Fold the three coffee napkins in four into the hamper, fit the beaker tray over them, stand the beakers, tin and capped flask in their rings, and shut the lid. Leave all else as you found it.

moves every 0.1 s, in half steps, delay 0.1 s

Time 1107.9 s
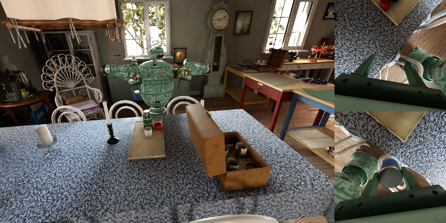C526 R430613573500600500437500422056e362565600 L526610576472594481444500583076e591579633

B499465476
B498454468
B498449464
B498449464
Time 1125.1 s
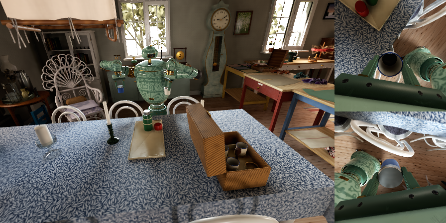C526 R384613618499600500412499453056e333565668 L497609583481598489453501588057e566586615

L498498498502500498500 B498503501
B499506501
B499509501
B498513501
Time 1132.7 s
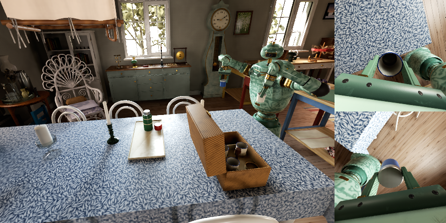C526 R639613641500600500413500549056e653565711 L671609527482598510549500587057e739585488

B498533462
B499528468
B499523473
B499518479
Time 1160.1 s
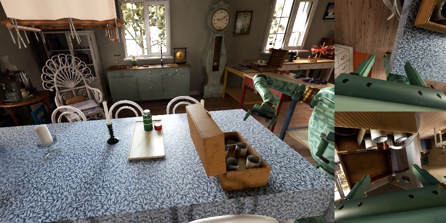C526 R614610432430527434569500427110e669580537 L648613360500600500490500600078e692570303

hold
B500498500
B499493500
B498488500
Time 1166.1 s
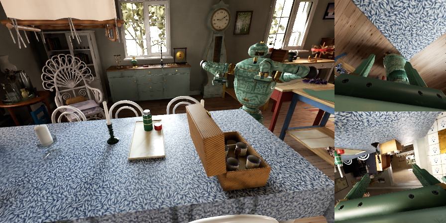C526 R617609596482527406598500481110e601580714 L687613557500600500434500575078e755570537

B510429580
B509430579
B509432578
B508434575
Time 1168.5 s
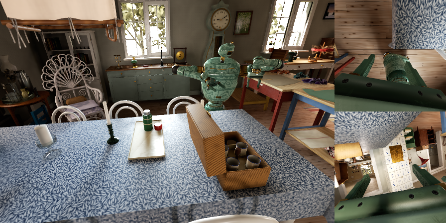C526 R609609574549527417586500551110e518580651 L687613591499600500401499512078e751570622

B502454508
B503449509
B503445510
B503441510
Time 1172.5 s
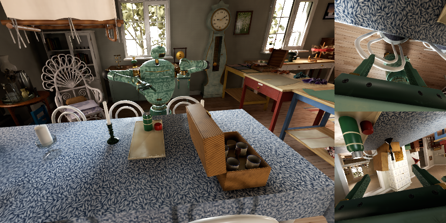C526 R461609565565527429573500568110e356580622 L533613598499600500400499491078e591570642

B513479495
B515475494
B517471493
B520468492
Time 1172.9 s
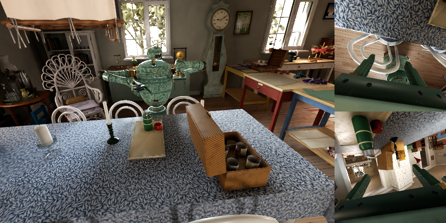C526 R447609558564527428575500566110e343580616 L520613589499600500400499493078e578570631

B521465491
B522464491
B522464491
B522464491
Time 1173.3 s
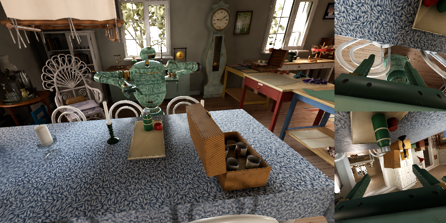C526 R428609548562527426577500564110e327580609 L502613577500600500400500496078e561570618

B521465492
B520467492
B518470493
B516474494
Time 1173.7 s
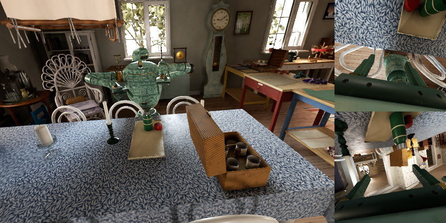C526 R413610540560527425578500563110e314580604 L487613568500600500400500498078e549570609

B513479495
B510484496
B507489497
B503494498
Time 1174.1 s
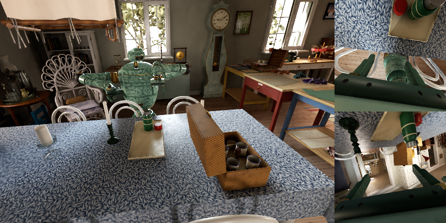C526 R402610535559527424579500562110e304580600 L477613562500600500400500500078e538570601

hold
hold
hold
hold
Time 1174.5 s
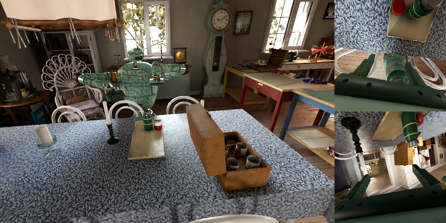C526 R401609535559527424579500561110e302580599 L476613561500600500400500500078e537570600

hold
hold
R522518503498498498500
R544538504498494498500
R554548504498494498500
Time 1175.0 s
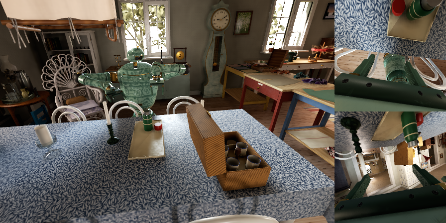C526 R403611535560527424579500562110e303581598 L476613561500600500400500500078e537570600

R552546506498494498500
R552546508498494496500
R548542506496494496500
R530526503
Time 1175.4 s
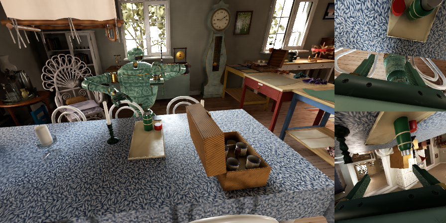C526 R416623535564524427575499566110e313593588 L476613561500600500400500500078e537570600

R510508502
hold
hold
R522520503500496500500
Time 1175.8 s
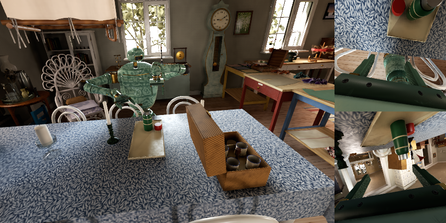C526 R418625535565523427575500567110e314594587 L476613561500600500400500500078e537570600

R544538502498494500500
R558546495
R561546487500500498500
R565544485
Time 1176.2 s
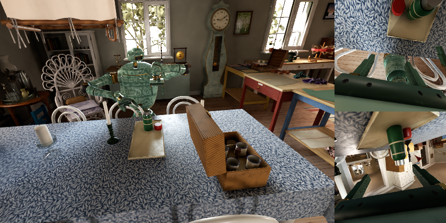C526 R426632535567523429573501569110e320600582 L476613561500600500400500500078e537570600

R561540485e563530475
R538524490
R512508497
hold
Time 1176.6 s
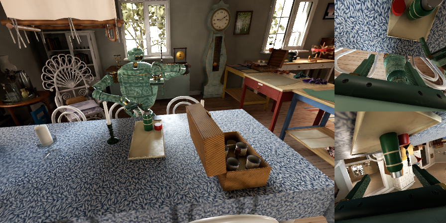C526 R438640531567522429573500568110e333607577 L477613561500600500400500500078e537570600

hold
R526518493
R551536484
R557540473
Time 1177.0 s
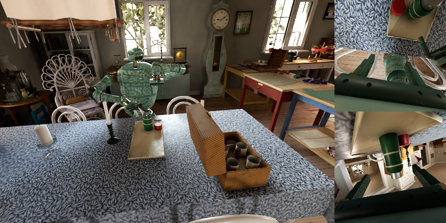C526 R440641531567522429573500568110e335608577 L476613561500600500400500500078e537570600

R543530468
R523516479
hold
hold
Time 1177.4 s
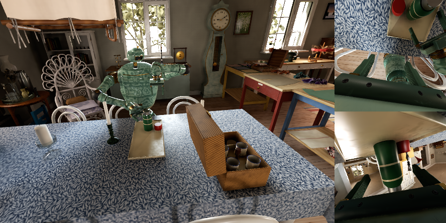C526 R449648525567522429573500568110e345614575 L476613561500600500400500500078e537570600

hold
R513504483500500500492
R529508469
R536510464500500500493
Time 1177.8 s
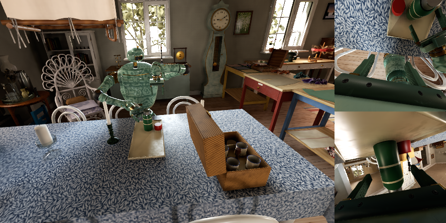C526 R452650522567522429573500568102e348614575 L476613561500600500400500500078e537570600

R534510464
R532510465
R531510467
R521506479
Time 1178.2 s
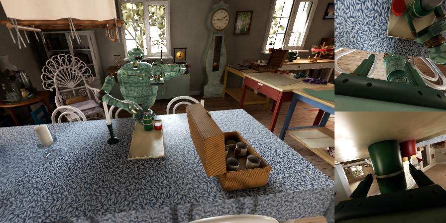C526 R459652514567522429573500568095e358616574 L476613561500600500400500500078e537570600

R508502494
hold
hold
R500500502500498502460
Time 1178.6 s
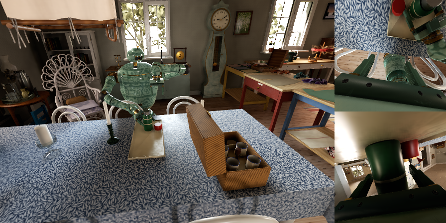C526 R460652513567522429573500568095e359616574 L476613561500600500400500500078e537570600

R500500502500498502460
R498498500500500500460
R500498500500500500490
R500498502500500500490
R500498502500500500490
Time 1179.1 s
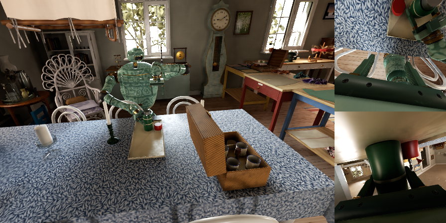C526 R460652513567523429573500569069e359615574 L476613561500600500400500500078e537570600

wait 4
R500488500
R496480502
R481480515
R463488528
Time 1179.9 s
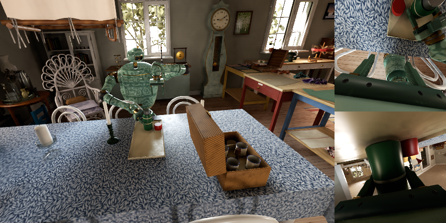C526 R459650514567523429573500569069e357613574 L477613561500600500400500500078e537570600

R455492534
R455494534
R457496534
R461496530498500498500
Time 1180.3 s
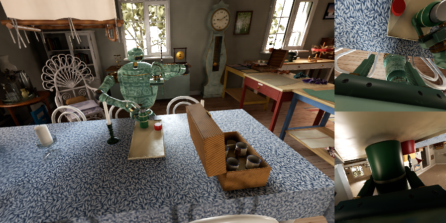C526 R450650520567523429573500569069e348613574 L476613561500600500400500500078e537570600

R475496519
hold
hold
hold
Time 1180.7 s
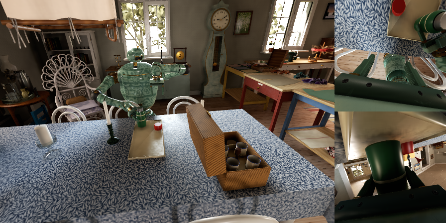C526 R446650523567523429573500569069e342614576 L476613561500600500400500500078e537570600

hold
R500498502e504494498
R500502502
R500502502
R498504502
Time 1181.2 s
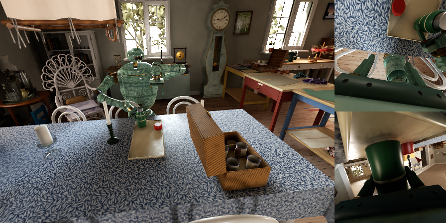C526 R446650523567522429573500569069e343614576 L476613561500600500400500500078e537570600

R498502502
R500502502
R500502502
R500502502
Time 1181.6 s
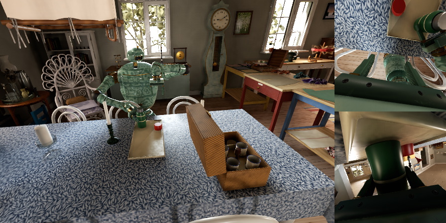C526 R446652523567522429573500569069e343615576 L476613561500600500400500500078e537570600

R500502502
R500504502
R500506502
R498496502
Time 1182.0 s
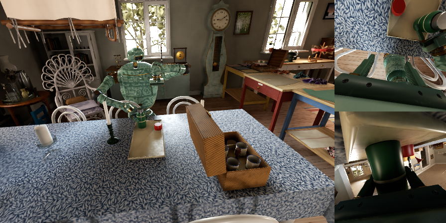C526 R446652523567522429573500569069e343615576 L476613561500600500400500500078e537570600

hold
hold
R500496502
hold
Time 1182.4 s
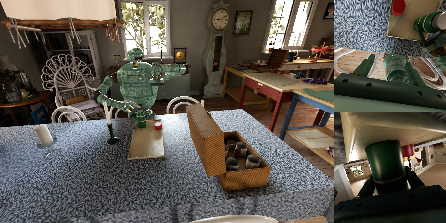C526 R446652523567522429573500569069e343615576 L476613561500600500400500500078e537570600

hold
R500496502500500500500 L501516472500492500497
L503534442500486500500
L505544428500482500500
L505544428498482500500
